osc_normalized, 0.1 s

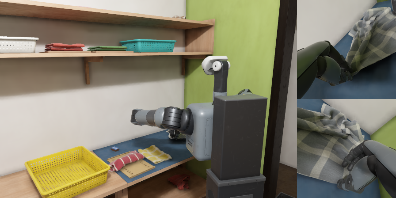R 698 -157 16, 0 -1 -100, 97 23 0, 30, tips 16 19 124, 25 64 124, 6 66 124, -14 61 121. L 594 44 59, 13 4 -99, -97 -22 -14, 0, tips 15 -37 125, 24 -50 125, 6 -49 125, -13 -47 121. Base. Camera -868 504 663, 96 -17 -20, -18 -98 -2

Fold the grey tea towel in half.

[0.010, 0.004, 0.001, 0.000, 0.000, 0.000, 0.62, 0.000, 0.000, 0.000, 0.000, 0.000, 0.000, 0.000, -0.007, 0.000, 0.001, -0.010, 0.000, 0.000, 0.000, 0.000, 0.000, 0.000, 0.000, 1.00, 0.000, 0.000, 0.000, 0.000, 0.000, 0.000, 0.000, 0.000, 0.000, 0.000, 0.000, 0.000, 0.000, 0.000, 0.000]
